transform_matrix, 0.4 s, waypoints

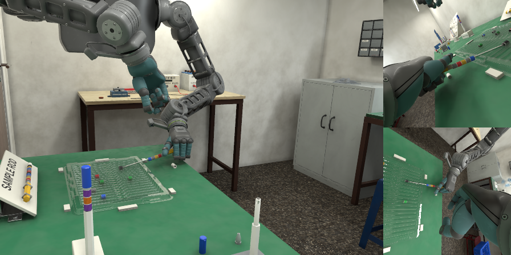R 541 8 175, 37 18 -91, -78 59 -20, 12, tips 17 28 106, 17 66 107, 6 44 74, -10 40 66. L 431 114 -12, 40 -12 -91, -90 13 -42, 0, tips 64 -96 80, 23 -47 56, 5 -45 53, -12 -43 47. Base. Camera 1255 -224 328, -88 40 -23, 41 91 3
right matrix: -0.500 -0.785 0.367 0.541 -0.790 0.586 0.178 0.008 -0.355 -0.201 -0.913 0.175; gripper: 0.012; thumb: 0.017 0.028 0.106; index: 0.017 0.066 0.107; middle: 0.006 0.044 0.074; ring: -0.010 0.040 0.066
left matrix: -0.164 -0.901 0.402 0.431 -0.985 0.127 -0.117 0.114 0.054 -0.415 -0.908 -0.012; gripper: 0.000; thumb: 0.064 -0.096 0.080; index: 0.023 -0.047 0.056; middle: 0.005 -0.045 0.053; ring: -0.012 -0.043 0.047
base: 0.000 0.000 0.000

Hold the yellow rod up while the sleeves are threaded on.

right matrix: -0.500 -0.785 0.367 0.541 -0.790 0.586 0.178 0.009 -0.355 -0.201 -0.913 0.175; middle: 0.006 0.043 0.074
left matrix: -0.164 -0.901 0.402 0.431 -0.985 0.127 -0.118 0.102 0.056 -0.415 -0.908 -0.012; index: 0.023 -0.049 0.055; middle: 0.005 -0.048 0.052; ring: -0.012 -0.045 0.046
